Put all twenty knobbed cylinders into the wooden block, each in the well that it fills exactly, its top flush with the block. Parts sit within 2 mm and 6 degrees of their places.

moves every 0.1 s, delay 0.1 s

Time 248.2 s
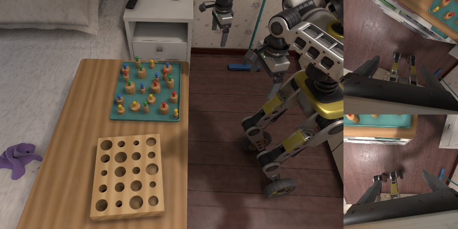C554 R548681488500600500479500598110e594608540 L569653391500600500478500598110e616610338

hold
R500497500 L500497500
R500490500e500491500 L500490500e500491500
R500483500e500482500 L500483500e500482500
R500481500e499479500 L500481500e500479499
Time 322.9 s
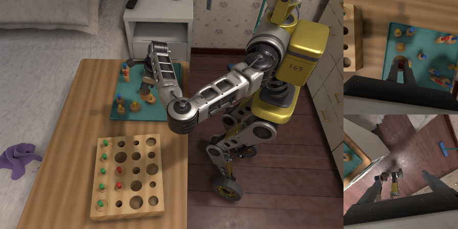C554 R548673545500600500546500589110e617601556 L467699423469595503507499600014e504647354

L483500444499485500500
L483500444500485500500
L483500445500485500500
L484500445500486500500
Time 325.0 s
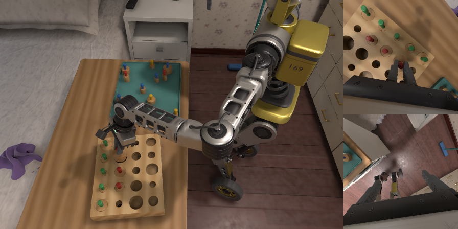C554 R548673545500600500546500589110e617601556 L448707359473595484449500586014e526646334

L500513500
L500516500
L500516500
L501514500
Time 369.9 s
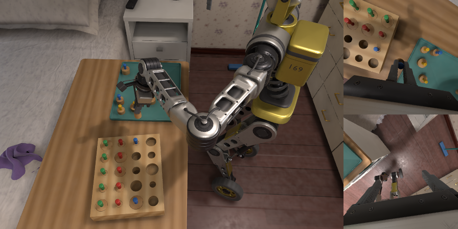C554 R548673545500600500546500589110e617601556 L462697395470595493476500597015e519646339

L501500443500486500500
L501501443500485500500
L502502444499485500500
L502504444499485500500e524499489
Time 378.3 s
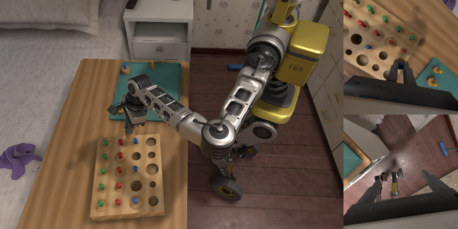C554 R548673545500600500546500589110e617601556 L457698372472595487456499590015e528645333

L510522472499493499500
L505519486
L501511496500499500500
L500504500
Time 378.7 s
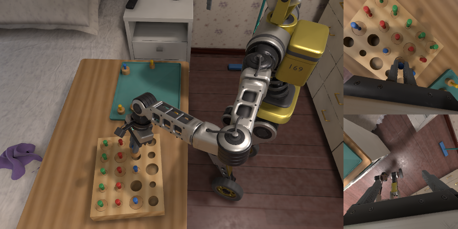C554 R547673545500600500546500589110e617601556 L462705359474595483446500584015e536645329

hold
L500500500
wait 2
L500504501
L500508501
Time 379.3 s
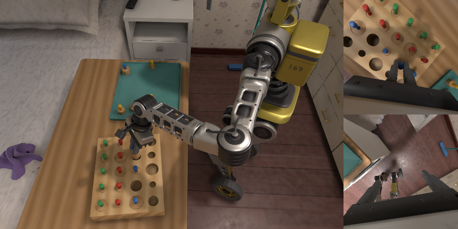C554 R548673545500600500546500589110e617601556 L462706359474595483446500584015e536645329

L500510500
L500510500
L500515500
L500518500
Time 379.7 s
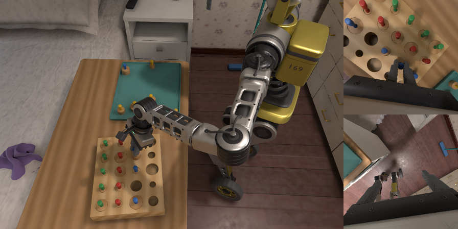C554 R548673545500600500546500589110e617601556 L462710359474595483446500584015e535645329

L500515500
L500509500
L500504500
hold
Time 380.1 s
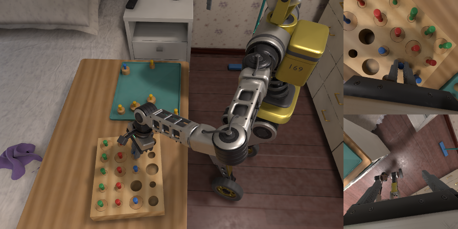C554 R548673545500600500546500589110e617601556 L462716359474595483446500584015e534645330

hold
L500502500500500500522
hold
hold
hold
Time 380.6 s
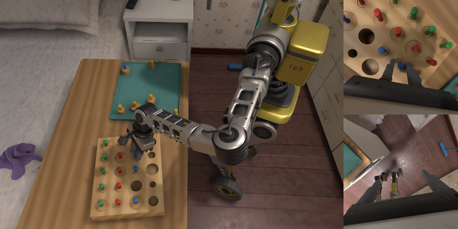C554 R548673545500600500546500589110e617601556 L462717359474595483446500584037e534645330

L500492501
L500479503
L497474515500503500500
L493480535500508499500
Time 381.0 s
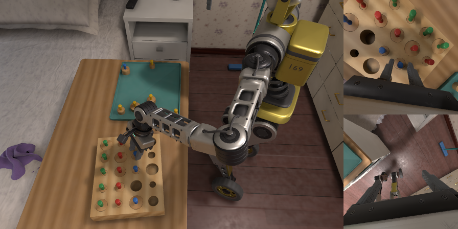C554 R547673545500600500546500589110e617601556 L462713360473595483446500584037e534645329

L489489550500511499500
L488496555500512500500
L488499556500512500500
Re499500500 L489500556500512500500e466501525
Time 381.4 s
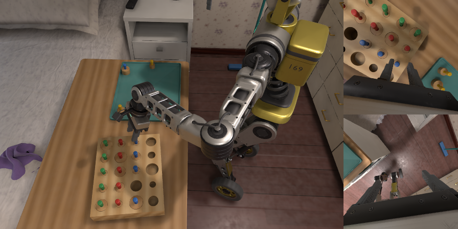C554 R547673545500600500546500589110e617601556 L458707378472595487459500591037e524646335

L488500555500512500500
L488499555500512501500
L489501555500513500500
L489500556501513500500
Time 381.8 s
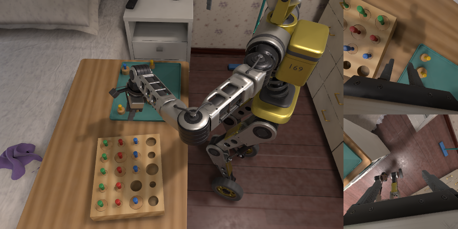C554 R548673545500600500546500589110e617601556 L453707402470595492476501597037e510647347

L489500556501512500500
L489500556500512500500
L489500555500512500500
L489499555501512500500e481497543
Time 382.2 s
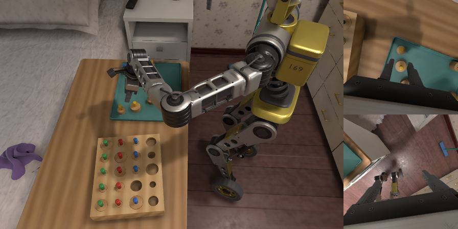C554 R548673545500600500546500589110e617601556 L448707426469595498494501600037e498648363

L489499555501512501500e484499545
L489499555500513501500e487500546
L490501555500513500500
L489500555500512500500
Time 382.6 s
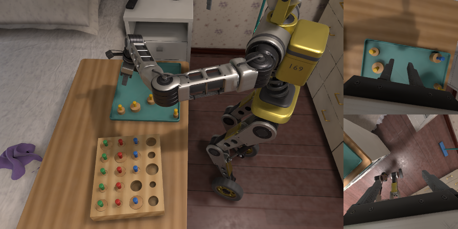C554 R548673545500600500546500589110e617601556 L444707449469595503512500599037e491648382

L489500556501512501500
L490502556501512501500
L490506549500511500500
L492513539500509500500
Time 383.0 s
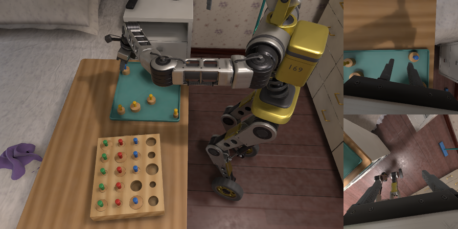C554 R547673545500600500546500589110e617601556 L439707473470595509529500596037e490649405

L495516525500506501500
L498513510
L499507501
hold
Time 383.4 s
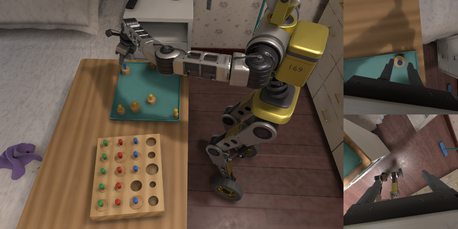C554 R547673545500600500546500589110e617601556 L437712485471595511538501592037e493653419

hold
L500501500
hold
hold
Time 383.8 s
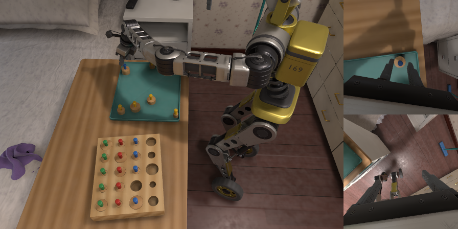C554 R548673545500600500546500589110e617601556 L437713485471595511538500592037e493653419

hold
L500511500
L500521500
L500521500
L500513500
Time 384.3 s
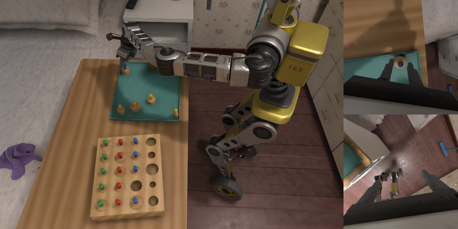C554 R548673545500600500546500589110e617601556 L437718485471595511538501592037e493655419

L500506501
hold
hold
hold
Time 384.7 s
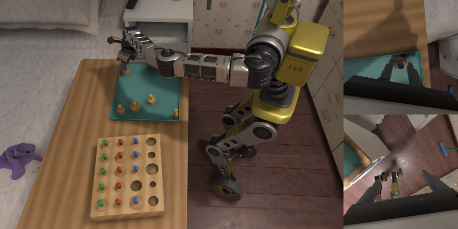C554 R548673545500600500546500589110e617601556 L437721485471595511538501592037e494657420

L500500499500500499464
hold
hold
hold
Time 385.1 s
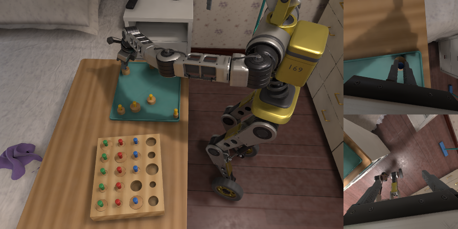C554 R548673545500600500546500589110e617601556 L437721485472595511538500592015e494657420

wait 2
L501485500
L501469499
L501456490501497501500
L503454479500495500500
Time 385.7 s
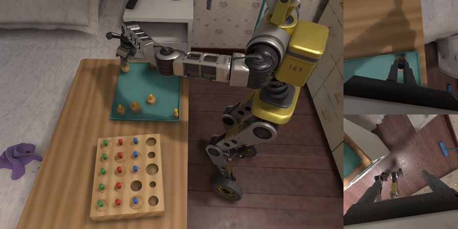C554 R548673545500600500546500589110e617601556 L437713484471595512538500593015e493654419

L505460465500492500500
L508470454500490500500
L509482446500488499500
L509489443500488499500
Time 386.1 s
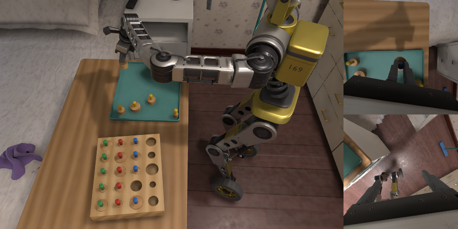C554 R548673545500600500546500589110e617601556 L440697468469595508526500597015e490645402

L509495442500487499500
L510499442499487500500
L510501442499487499500
L510501442500487499500
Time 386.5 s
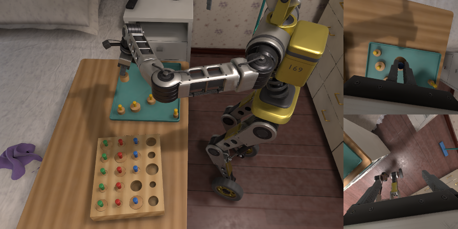C554 R548673545500600500546500589110e617601556 L444695444468595503508500600015e492644380

L510500441500487500500
L510500441499487500500
L510500442500487499500
L510501443500487499500
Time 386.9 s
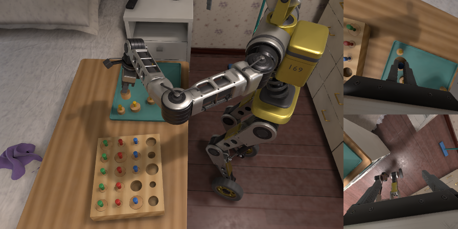C554 R548673545500600500546500589110e617601556 L448695419469595497489500599015e500644361

L511501443500487500500
L511500443499487500500
L510500443499487500500
L510500442500487500500
